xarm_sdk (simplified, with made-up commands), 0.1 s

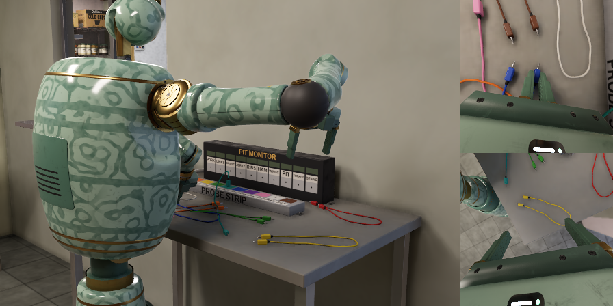R 375 -366 1082, 6 29 -96, 98 -21 0, 110. L 394 218 836, 10 50 -86, 98 -21 0, 11. Base. Camera -683 -1152 1311, 69 70 -18, 71 -70 0
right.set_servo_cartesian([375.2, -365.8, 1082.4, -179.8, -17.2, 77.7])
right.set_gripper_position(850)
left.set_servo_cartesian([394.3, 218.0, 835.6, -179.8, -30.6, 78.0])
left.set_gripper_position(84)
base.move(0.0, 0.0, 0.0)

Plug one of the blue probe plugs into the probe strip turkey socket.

right.set_servo_cartesian([375.5, -365.7, 1082.4, -179.7, -17.2, 77.7])
left.set_servo_cartesian([395.3, 216.0, 855.4, -180.3, -29.4, 78.5])
left.set_gripper_position(0)
